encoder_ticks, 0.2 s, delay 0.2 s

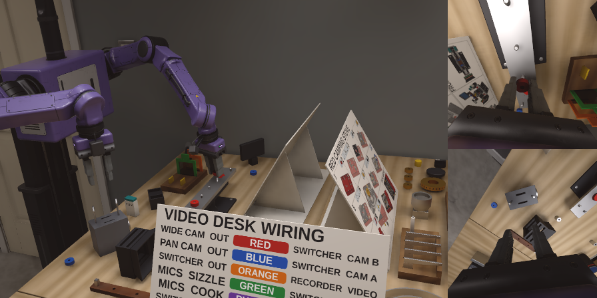R joints 125 78 59 118 -48 -109 112, 431 -340 251, 0 0 -100, 63 78 0, 39. L joints 111 -15 21 60 -12 -65 127, 593 45 111, 6 15 -99, -94 35 0, 25. Torso joints 807. Base. Camera 1196 -1230 755, -38 85 -37, 92 38 -8
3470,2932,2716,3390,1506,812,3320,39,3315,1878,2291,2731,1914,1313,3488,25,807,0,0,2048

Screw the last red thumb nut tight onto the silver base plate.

3470,2932,2716,3390,1506,812,3320,39,3307,1876,2287,2728,1911,1321,3486,15,806,0,0,2048
